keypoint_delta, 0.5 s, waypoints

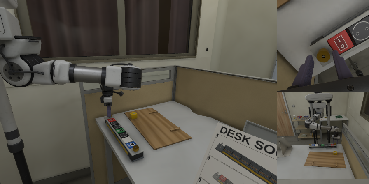R -190 412 883, 0 100 0, 15 0 -99, 39. Base. Camera 480, 0 29 96, 100 1 0

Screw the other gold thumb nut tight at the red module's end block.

R477420459496499531505499469
